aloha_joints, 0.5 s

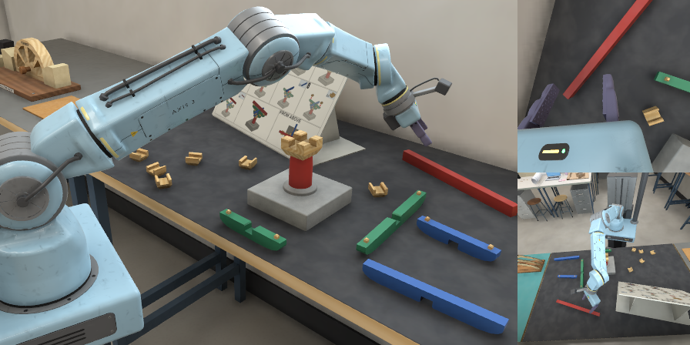R joints 8 63 28 54 128 -60 94, 837 -38 919, 49 -40 -77, -64 -77 -1, 72. Torso joints 491. Base. Camera 14 -752 1352, 45 77 -45, 86 -50 0
[0.133, 1.098, 0.481, 0.943, 2.238, -1.048, 1.642, 0.99, 0.491, 0.000, 0.000, 0.000]

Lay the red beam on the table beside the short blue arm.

[0.049, 1.268, 0.441, 0.646, 2.278, -1.167, 1.689, 0.99, 0.491, 0.000, 0.000, 0.000]
